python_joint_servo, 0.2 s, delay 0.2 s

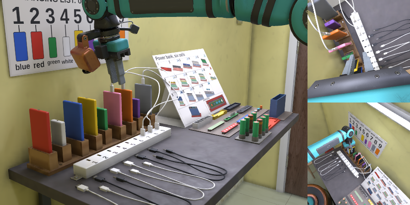R joints -18 10 80 -12 93 -73, 724 165 222, 1 -21 -98, -100 -1 -1, 25. Base. Camera -55 753 384, 71 -67 -23, -69 -73 -1
arm.servo_j([-0.312, 0.166, 1.404, -0.209, 1.626, -1.275])
arm.gripper.move(0.025)
base.move(0.000, 0.000, 0.000)

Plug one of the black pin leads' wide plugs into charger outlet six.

arm.servo_j([-0.199, 0.005, 1.637, 0.132, 1.409, -0.996])
